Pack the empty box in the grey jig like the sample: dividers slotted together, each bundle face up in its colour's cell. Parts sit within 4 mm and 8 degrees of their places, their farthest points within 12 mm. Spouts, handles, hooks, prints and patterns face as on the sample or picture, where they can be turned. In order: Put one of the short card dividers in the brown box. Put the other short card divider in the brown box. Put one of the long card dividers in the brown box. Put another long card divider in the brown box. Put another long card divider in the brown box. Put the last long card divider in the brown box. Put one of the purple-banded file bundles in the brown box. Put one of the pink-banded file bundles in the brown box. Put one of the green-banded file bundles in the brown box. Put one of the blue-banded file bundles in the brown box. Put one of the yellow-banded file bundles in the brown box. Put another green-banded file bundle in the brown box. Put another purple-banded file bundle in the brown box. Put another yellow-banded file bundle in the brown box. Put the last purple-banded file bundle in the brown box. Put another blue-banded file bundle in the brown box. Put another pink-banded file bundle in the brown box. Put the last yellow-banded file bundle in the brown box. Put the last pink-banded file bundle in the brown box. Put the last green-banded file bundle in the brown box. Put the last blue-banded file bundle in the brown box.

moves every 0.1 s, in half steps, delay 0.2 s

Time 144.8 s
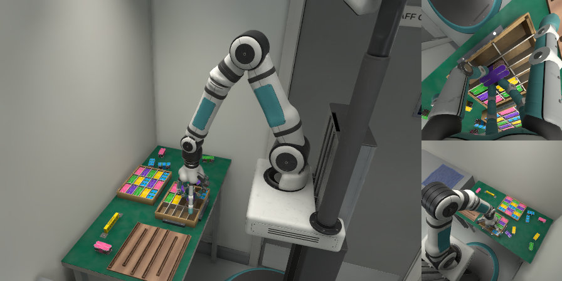C530 R491710502500600500404500529027t500477646i607465634m512517646r488517646l390464632e533557484

hold
hold
R503498503
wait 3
R502502499500502497500
R500508500500504497500
R501510502
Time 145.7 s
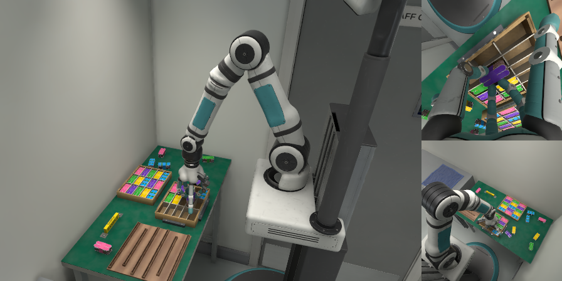C530 R491710502500600500404500529027t500477646i607465634m512517646r488517646l390464632e533557484

R501510502
R503512500
R502516499
R501514502
R501512502
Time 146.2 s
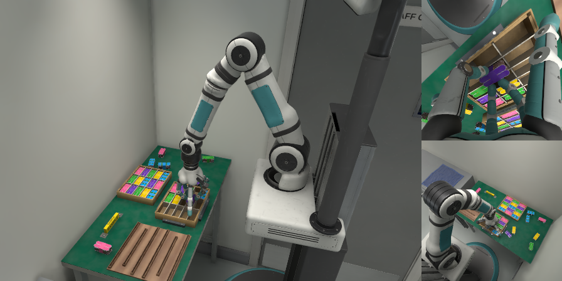C530 R491713502501600500405501530027t500477646i607465634m512517646r488517646l390464632e530558485

hold
hold
Ri502500499r499500500
R503502500t500501500i501500499r499500500
Rt500499500i500499500r500501500
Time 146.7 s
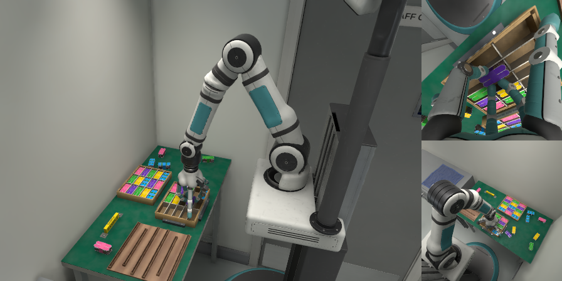C530 R490716502501600500405501530027t500477646i607465634m512516646r488516646l390464632e528560486

Ri499500500m501501500
Rt500499499i499500501r499501500
Rm502502500r499502500
R503498500t500499500
R503486503499502498500m502502501r498502501
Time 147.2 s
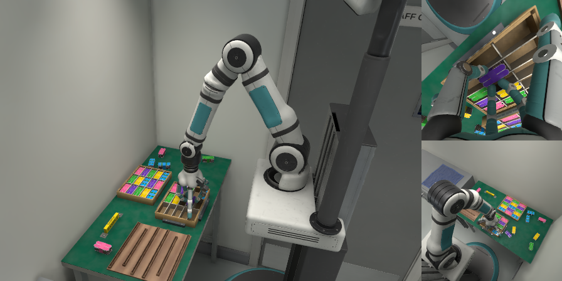C530 R490716502501600500405501530028t500475646i608465634m512516645r488516645l390464632e528560486

R502474506499508498500t500498500i501500499m503504501r497504501
R502470517500516500500t500498500i503499497m502504501r497504501l498500498
R500472531498524501500i504499496
R499482545498530501500i504499497l497500498
R500490555498534501500i507498494m501501500r499501500
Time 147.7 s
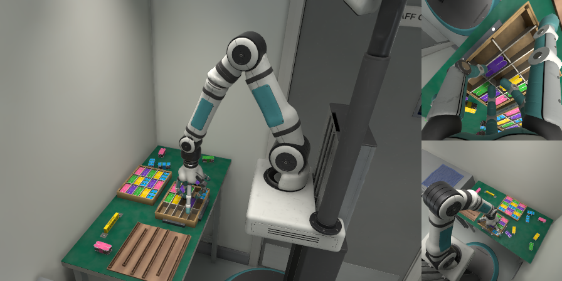C530 R490711505501600500408501538036t500473646i607465634m515520646r485521646l390464632e531558485

R498496559497536503500i504499497m501501500l499500499
R498498562498536504500i503499497
R500498561500536503500l498499498
R500498561500538503500l497499497
R500498561498538501500
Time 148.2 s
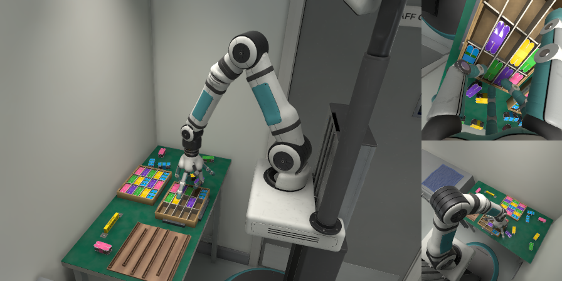C530 R489709520498600497425501566039t500473646i612463630m516522646r484522646l390464632e534559492

R500500561498536501500
R500498561500536503500
R498500559500536503500
R498502557501536504500
R499506554500534503500
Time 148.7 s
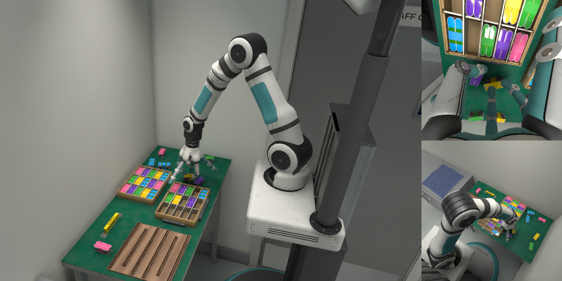C530 R488709536496600497452501588039t500473646i613463629m516522646r484522646l388464630e534562500

R500516543501530502500
R500524531501526502500
R502526517501522502500
R502524506501516502500
R502514499501510502500
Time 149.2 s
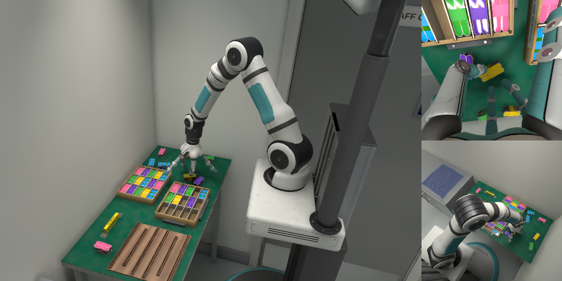C530 R487713548493600498477500597039t500473646i613463629m516522646r484522646l388464630e532566508

hold
hold
hold
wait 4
R502506499
R503514500t500501500m499499500r501499500l499499499
